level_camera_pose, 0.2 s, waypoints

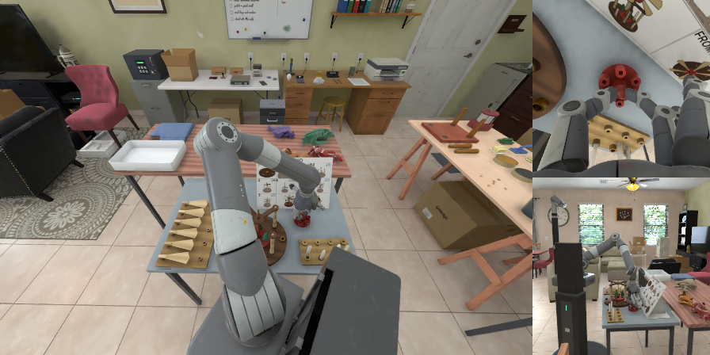R 185 800 552, 7 100 4, 83 -8 55, 9, tips 0 -18 174, 30 107 171, 0 14 177, -30 106 172. Base. Head -61 44. Camera 862, 0 70 72, 100 0 0
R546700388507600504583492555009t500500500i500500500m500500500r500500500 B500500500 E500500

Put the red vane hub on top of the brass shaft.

R546698388507600504583492556000t500523489i500496502m500466482r500498501
